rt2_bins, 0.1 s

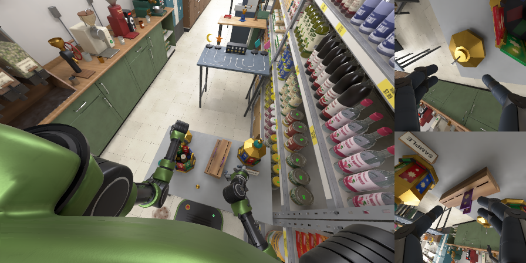R 385 -126 211, 50 15 -85, -67 70 -27, 62, tips 0 -40 145, 12 39 147, -12 39 147. L 545 281 183, 55 14 -82, -79 40 -46, 80, tips 0 49 146, 12 -48 146, -12 -48 147. Base. Camera 99 19 1006, 52 15 -84, 27 -96 0

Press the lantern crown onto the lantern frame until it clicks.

0 128 128 128 128 128 128 129 128 128 128 128 128 128 128 128 128 132 129 127 115 128 151 92 128 128 128 128 128 128 128 128 128 128 128 128
